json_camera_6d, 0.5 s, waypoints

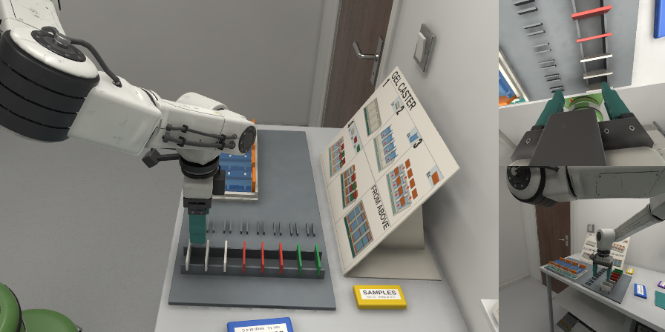R -94 107 933, -5 82 57, 0 57 -82, 72. Base. Camera 707, 5 -82 -57
{"arm": {"position": [-0.094, 0.107, 0.933], "rotation": [0.999, 0.042, 0.025, -0.003, 0.568, -0.823], "gripper": 0.072}, "base": [0.000, 0.000, 0.000]}

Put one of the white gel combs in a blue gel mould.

{"arm": {"position": [-0.114, 0.139, 0.913], "rotation": [0.999, 0.041, 0.024, -0.003, 0.562, -0.827], "gripper": 0.072}, "base": [0.000, 0.000, 0.000]}
